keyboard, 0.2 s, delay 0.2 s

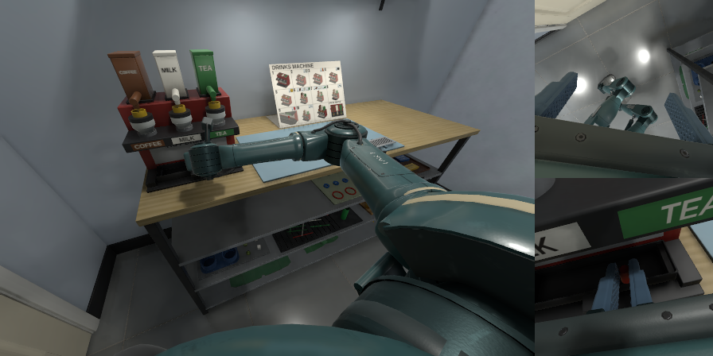R -185 303 499, -27 47 84, 95 -3 32, 14. L -505 179 -52, 1 100 1, 27 -1 96, 110. Base. Head -34 38. Camera 372, 0 62 79, 100 0 0

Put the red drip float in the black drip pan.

R> a4 f3 w11 e1 x14
